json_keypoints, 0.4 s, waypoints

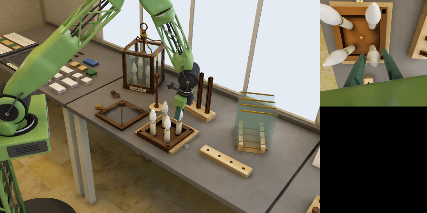R 768 -51 114, -6 20 -98, 70 71 10, 44. Base. Camera 258 -1290 1029, 27 80 -54, 95 -31 2
{"arm": {"points": [775.7, -74.1, 231.7, 745.8, -73.3, 111.2, 790.1, -28.1, 117.3]}, "base": [0.0, 0.0, 0.000]}

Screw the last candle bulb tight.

{"arm": {"points": [769.2, -52.6, 235.8, 756.1, -71.1, 115.8, 781.3, -33.2, 115.8]}, "base": [-0.1, 0.1, 0.000]}
